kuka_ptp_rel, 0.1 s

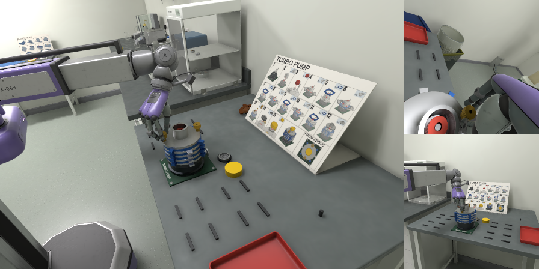R joints 28 92 179 -32 -110 117, 543 -376 155, 1 0 -100, -88 -47 0, 20, tips 14 29 122, 24 63 123, 6 64 123, -8 30 72, -17 31 62. Torso joints 689. Base. Camera 359 -954 516, 41 73 -54, 83 -55 -11

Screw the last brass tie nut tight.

PTP_REL {A1 -0.45, A2 0.05, A3 -12.0, A4 -1.61, A5 3.37, A6 -5.51}
GRIP(20.6)
SET_thumb({thumb_x -0.6, thumb_y -1.7, thumb_z -0.6})
SET_index({index_x 0.1, index_y 1.3, index_z 0.1})
SET_middle({middle_x 0.0, middle_y 1.4, middle_z -0.5})
